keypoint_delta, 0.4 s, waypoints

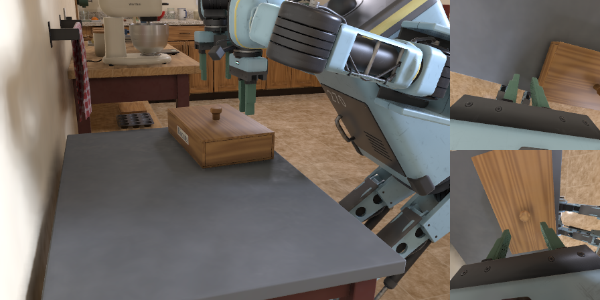R -25 211 1252, 0 100 -1, 93 0 36, 62. L 52 247 1010, 0 100 0, -35 0 94, 24. Base. Camera 416, 0 33 94, 100 0 0

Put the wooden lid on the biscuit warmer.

R500498500500500500500500500 L500500500 B500500500
